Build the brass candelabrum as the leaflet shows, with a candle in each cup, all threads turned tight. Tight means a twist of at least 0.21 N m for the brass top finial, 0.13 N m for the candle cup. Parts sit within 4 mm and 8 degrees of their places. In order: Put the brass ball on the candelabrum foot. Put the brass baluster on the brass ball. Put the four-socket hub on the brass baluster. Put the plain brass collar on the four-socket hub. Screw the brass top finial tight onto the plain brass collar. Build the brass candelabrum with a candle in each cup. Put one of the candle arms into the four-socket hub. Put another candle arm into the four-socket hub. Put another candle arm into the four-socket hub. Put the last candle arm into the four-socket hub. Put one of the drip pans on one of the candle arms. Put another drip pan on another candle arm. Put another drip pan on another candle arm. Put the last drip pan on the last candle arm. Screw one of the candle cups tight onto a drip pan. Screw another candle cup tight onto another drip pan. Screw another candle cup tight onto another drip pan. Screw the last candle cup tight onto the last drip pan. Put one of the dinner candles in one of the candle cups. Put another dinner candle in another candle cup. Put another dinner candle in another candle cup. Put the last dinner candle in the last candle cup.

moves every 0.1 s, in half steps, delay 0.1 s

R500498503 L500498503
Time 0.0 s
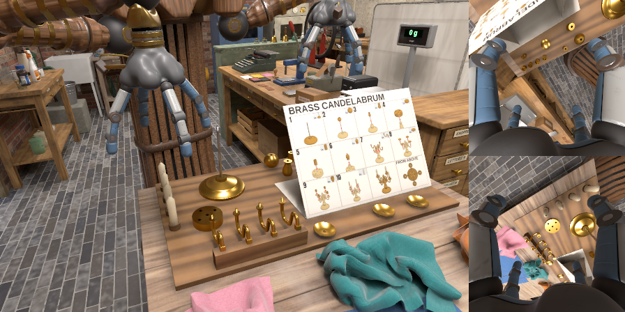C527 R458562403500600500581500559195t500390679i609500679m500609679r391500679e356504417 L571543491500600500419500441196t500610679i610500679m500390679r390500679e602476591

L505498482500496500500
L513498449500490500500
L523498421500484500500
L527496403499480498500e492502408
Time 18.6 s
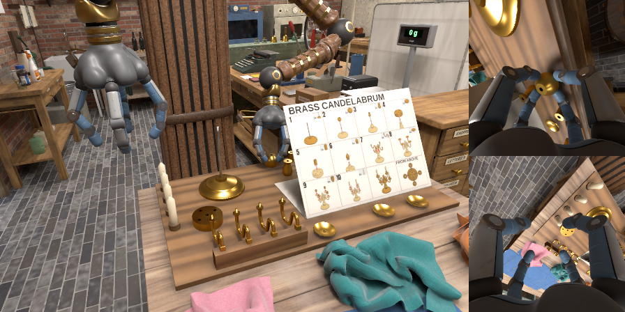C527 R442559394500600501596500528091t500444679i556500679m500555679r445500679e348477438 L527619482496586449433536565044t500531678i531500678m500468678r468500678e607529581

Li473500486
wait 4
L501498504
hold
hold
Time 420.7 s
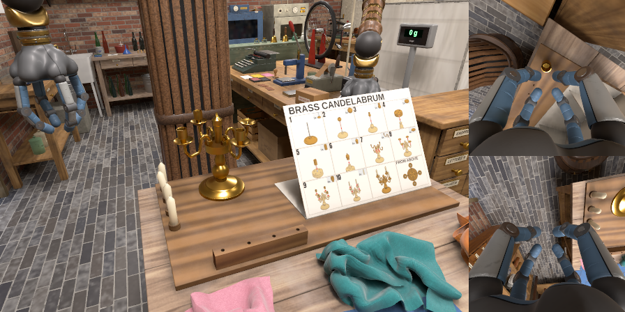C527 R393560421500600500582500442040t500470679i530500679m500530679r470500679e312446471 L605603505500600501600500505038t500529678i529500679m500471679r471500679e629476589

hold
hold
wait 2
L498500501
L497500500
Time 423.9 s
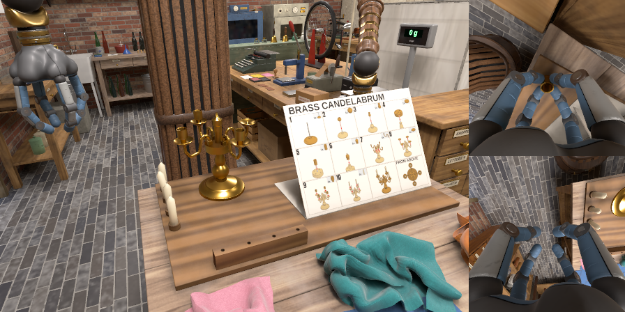C527 R393560421500600500582500442040t500470679i530500679m500530679r470500679e312446471 L608618508500600500600500506022t500521678i520500679m500480678r480500678e627486590

Li486500493
hold
R504502502t500503500i498500500m500497500r503500500 L498492501
R527518508498500497500t500503499i496500499m500496498r505500498 L496468501
R552538512498500494500t500510496i487500494m500486494r515500493 L490444497500498500500
R570552517497500492500t500501500i499500500m500499500r501500499 L470436489500476500500
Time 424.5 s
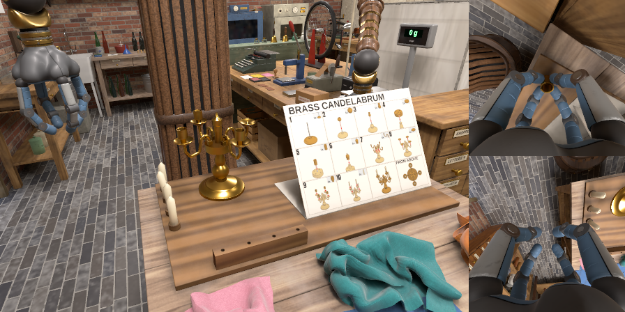C527 R396562421501600500582499442036t500472679i529500678m500528679r472500679e313448470 L607616508500600500600500506022t500521678i521500679m500480678r480500678e627484591

R581558519496500491500t500505498i493500497m500492497r508500497e531564454 L445440477500452500500
R587560520494500492500t500496502i505500503m500506503r494500503 L425448470500436500500
R587560520494500492500m500504502 L414456465500428503500e491548480
R587560520496500491500r494500503 L409460464500424503500
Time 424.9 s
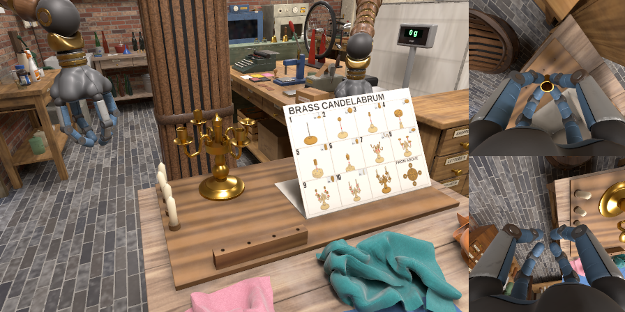C527 R413574425506600497581493442025t500477677i522500676m500521676r479500676e319462461 L597602503500600500593500536022t500521678i521500679m500480678r480500678e627484592

R586558518496500491500 L409460464501424502500
R584558519495500489500i501500501 L409460464501424502500
R579554518495500489500e544570476 L410460463500424503500
R559540515 L409458464500424503500
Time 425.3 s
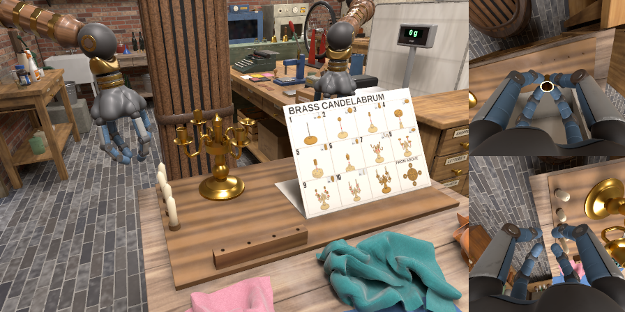C527 R433588428513599495581486443033t500473678i527500678m500526678r474500679e329480454 L577594495499600500558501582022t500521678i521500679m500480678r480500678e623498586

R537526511498500497500 L409458464501424502500
R516512506498500497500 L409460461501426502500
R502502503 L408460462501426502500
L409460464501424502500
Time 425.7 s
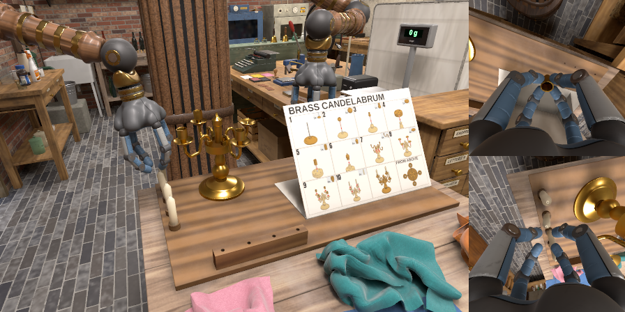C527 R442594430516598493580483443033t500473679i527500679m500526679r474500679e334488451 L558584487498600499504501600022t500521678i521500679m500480678r480500678e616515575

L409460464500424500500i485501492m501513493
L410460463501426502500
L412460464500426503500
L415462466500430503500e427556420
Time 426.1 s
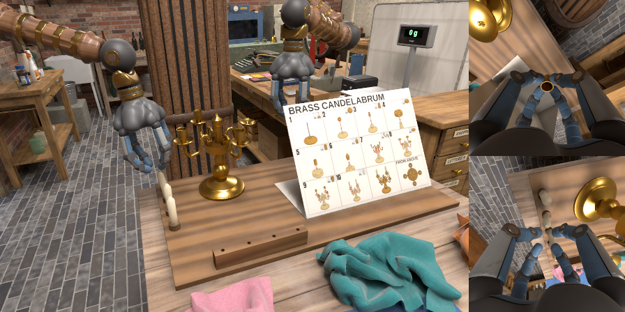C527 R442594430517598493580482443033t500473679i527500679m500526679r474500679e334488451 L538575478497600499449500586022t500521678i521500679m500480678r480500678e603532558

L419464469501434502500e444528413
L422466469501434502500e467498408
L424466468500434503500e479478404
L437470476500444503500e489470418
